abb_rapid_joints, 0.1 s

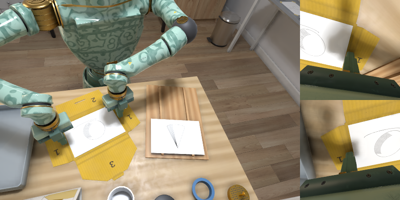R joints 109 63 -103 110 110 -87 65, 524 -312 805, 12 5 -99, -14 99 3, 0. L joints 115 -3 -110 88 116 -82 123, 493 -79 804, 14 -1 -99, -15 99 -3, 0. Torso joints 185. Base. Camera 877 -203 1479, -48 33 -81, 43 90 11
T_ROB_R: MoveAbsJ [108.9,63.5,-102.9,110.2,109.9,-86.9,64.7], vmax, fine, tool0;
T_ROB_R: g_MoveTo 0.0;
T_ROB_L: MoveAbsJ [115.5,-3.5,-109.8,87.8,116.2,-82.4,122.9], vmax, fine, tool0;
T_ROB_L: g_MoveTo 0.0;
Set_torso [185.2];
Set_base [0.0,0.0,0.0];

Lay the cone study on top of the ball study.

T_ROB_R: MoveAbsJ [112.1,59.9,-102.7,111.1,112.3,-89.7,74.9], vmax, fine, tool0;
T_ROB_L: MoveAbsJ [117.0,2.7,-107.7,90.8,116.9,-83.9,115.2], vmax, fine, tool0;
